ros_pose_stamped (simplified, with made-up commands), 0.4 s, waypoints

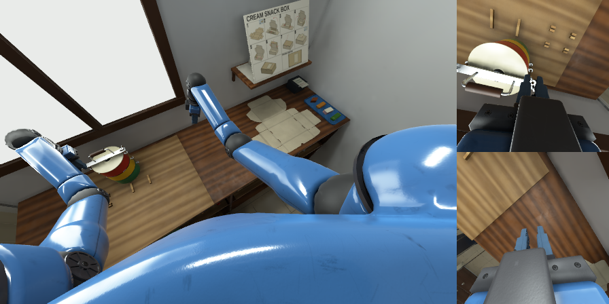R 669 15 278, 6 21 -98, 98 -20 1, 20. L 541 565 250, 0 0 -100, -38 92 1, 13. Base. Camera 94 -17 893, 48 -13 -87, -25 -97 0
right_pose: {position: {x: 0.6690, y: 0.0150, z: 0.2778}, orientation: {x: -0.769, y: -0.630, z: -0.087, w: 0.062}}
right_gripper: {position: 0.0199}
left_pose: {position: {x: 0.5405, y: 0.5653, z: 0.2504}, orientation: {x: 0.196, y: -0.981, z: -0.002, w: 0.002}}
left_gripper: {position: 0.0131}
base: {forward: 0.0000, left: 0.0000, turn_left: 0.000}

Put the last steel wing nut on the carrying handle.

right_pose: {position: {x: 0.6695, y: 0.0151, z: 0.2775}, orientation: {x: -0.769, y: -0.630, z: -0.087, w: 0.062}}
left_pose: {position: {x: 0.5695, y: 0.5762, z: 0.2459}, orientation: {x: 0.196, y: -0.981, z: 0.000, w: -0.001}}
left_gripper: {position: 0.0003}
